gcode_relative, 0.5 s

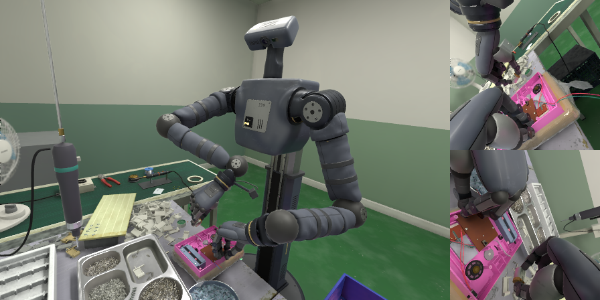R 381 34 86, 14 -39 -91, 96 28 3, 10, tips 15 31 124, 15 67 125, 6 45 63, -10 43 56, -22 42 51. L 371 174 54, 18 -22 -96, -11 96 -25, 0, tips 15 -38 125, 21 -51 126, 4 -51 126, -13 -47 121, -28 -49 109. Camera 701 551 497, -60 -75 -26, -79 61 6

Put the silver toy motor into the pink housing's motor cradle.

T1 G91 G1 X8.0 Y11.9 Z1.9 A0.2 B1.4 C21.2 S0.0
